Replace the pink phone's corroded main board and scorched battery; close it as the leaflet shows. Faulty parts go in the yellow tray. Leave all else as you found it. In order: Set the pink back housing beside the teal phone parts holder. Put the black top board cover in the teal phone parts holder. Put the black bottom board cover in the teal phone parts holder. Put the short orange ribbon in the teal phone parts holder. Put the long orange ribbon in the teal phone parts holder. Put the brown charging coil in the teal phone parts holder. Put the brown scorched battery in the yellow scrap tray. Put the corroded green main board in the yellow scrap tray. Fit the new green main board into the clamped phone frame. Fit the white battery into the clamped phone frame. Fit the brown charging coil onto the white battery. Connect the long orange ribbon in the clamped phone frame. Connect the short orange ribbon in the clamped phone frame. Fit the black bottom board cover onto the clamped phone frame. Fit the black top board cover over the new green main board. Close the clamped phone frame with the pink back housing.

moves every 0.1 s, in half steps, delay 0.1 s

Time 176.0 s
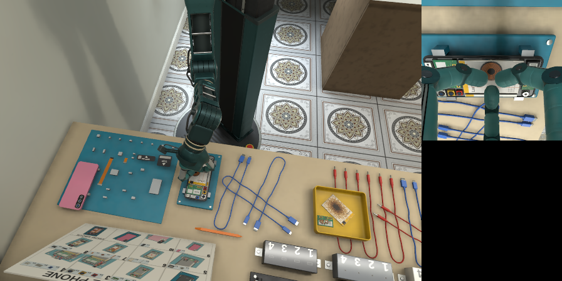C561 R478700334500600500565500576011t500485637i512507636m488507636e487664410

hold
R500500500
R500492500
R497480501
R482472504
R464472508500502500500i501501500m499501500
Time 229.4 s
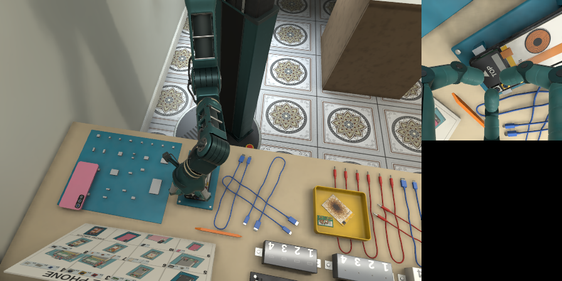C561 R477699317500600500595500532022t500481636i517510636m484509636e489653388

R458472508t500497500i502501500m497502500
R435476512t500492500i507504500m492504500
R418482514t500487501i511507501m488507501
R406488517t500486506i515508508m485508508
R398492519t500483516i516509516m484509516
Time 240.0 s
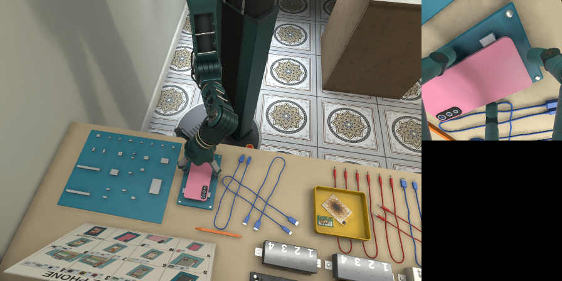C561 R484703340500600500595500532098t500443653i549528653m450529653e490663409

R500494500
R500488500
R500482500
R499478497t500506500i496497500m504498500
R497474492t500511500i491495500m509495500
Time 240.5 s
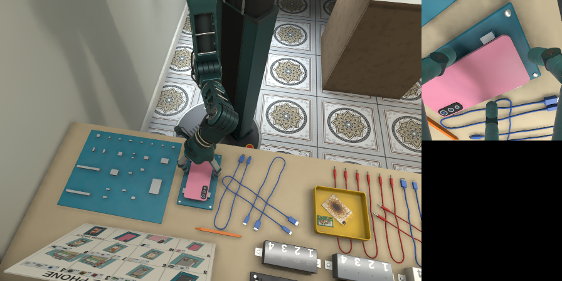C561 R484700340500600500595500532098t500443653i549528653m450529653e490663408

R496480482t500512500i490494500m510494500
R495492470t500512494i490494496m510494497
R495502466t500511489i490494490m510494491
R494506468t500511485i490494486m510494487
R495506475t500509491i495497494m506496493
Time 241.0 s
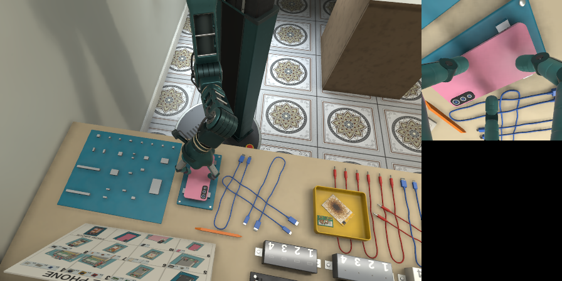C561 R483698334500600500595500532061t500462645i534519646m466520647e490661403

R496504482t500504501i497498501m503498500
R499502488t500496505i499499497m501500497
R499500493t500497500i497498494m503498494
Rt500500496i498499494m502499494
Rt500503495i501501500m499500500
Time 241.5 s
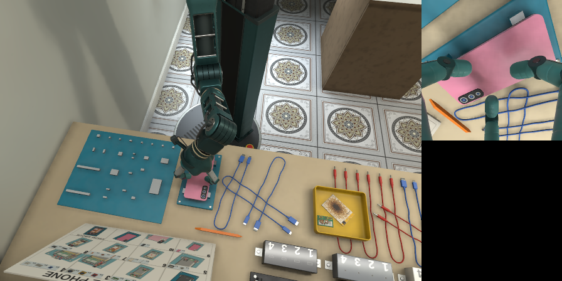C561 R482699331500600500595500532050t500465641i528516638m472516638e490659399

Rt500503498i498499499m502499499
Rt500500499i500500499m501500499
Rt500499501i499499499m501499499
R500506500t500500499m500500499
R500514500t500501499
R500522500
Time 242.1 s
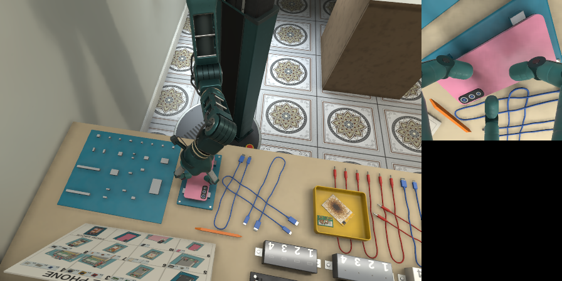C561 R482699330500600500595500532047t500467638i527516637m473516637e490659399

R502524501t500501499
R500522500
R500516500
R499514502
R500514500
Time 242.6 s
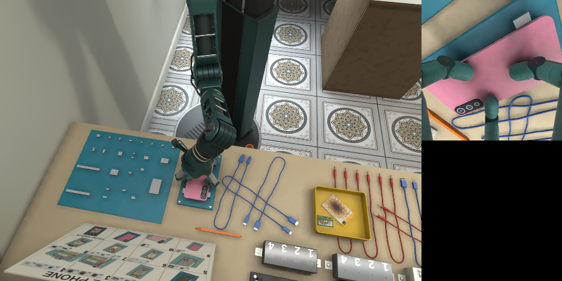C561 R482704331500600500595500532046t500468636i527516637m473516636e490660400

R500520500
R500526500m500500501
R500528500t500500501i500500501m500500501
Rt500502501i497498500m503498500
R500518500t500504500i494497499m505497499
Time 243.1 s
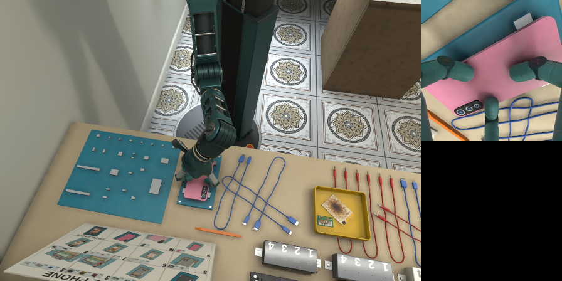C561 R482705331500600499595501532046t500468635i527516634m473516635e490660400

R500504500i493496499m506496499
R502490501t500504500m505497499
R502478501i499499500m501499500
R502470501t500496502i506503503m494503503
R499468502t500496502
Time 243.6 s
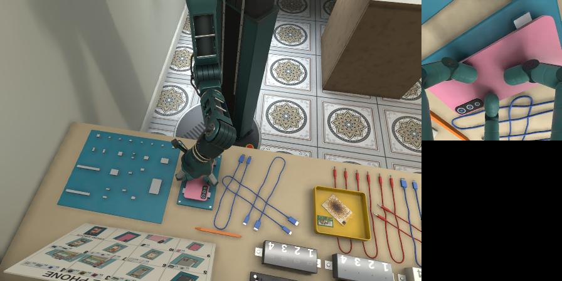C561 R482703330500600500595500532034t500473635i521512633m479512634e490660400

R500476500
hold
R500498500
hold
hold
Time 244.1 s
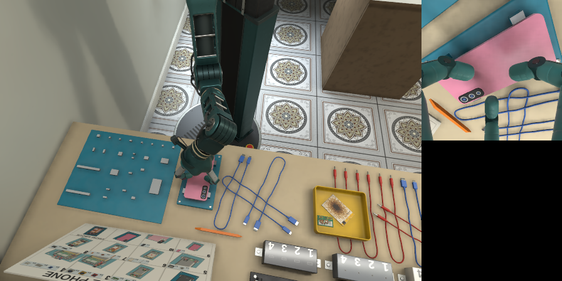C561 R482699331500600500595500532046t500469637i527515636m473516637e490659399

R499492502t500496505i506503507m495503507
R495484504t500490513i510506514m493504512
R489474512t500486514i513508515m487507514
R484470523t500489509m490506509
R474466536
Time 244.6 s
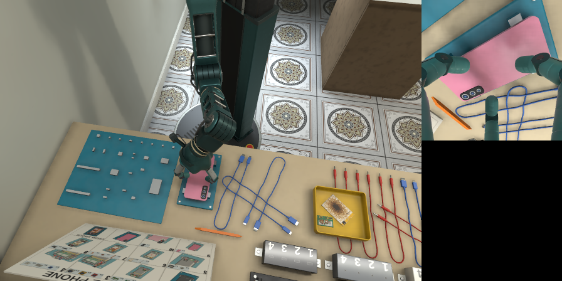C561 R481696332500600500595500532066t500459649i537521649m465520648e490659400

R467464546
R463464555502498501500i501500500
R459466558t500498500
R463472555
R469480543
